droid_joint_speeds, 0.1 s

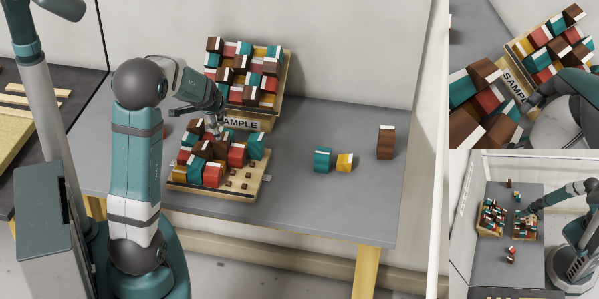R joints -57 13 121 8 -14, 332 429 130, 15 -5 -99, 37 93 1, 32, tips 14 14 124, 15 79 125, 6 44 67. Torso joints 590. Base. Camera 52 -913 1270, 16 73 -66, 97 -25 -4

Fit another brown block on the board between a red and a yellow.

[0.04, 0.20, -0.23, 0.03, 0.72, 0.66, 0.000, 0.000, 0.000, 0.000, 0.000, 0.000, 0.000, -0.007, 0.029, 0.000, 0.000, 0.000, 0.00]
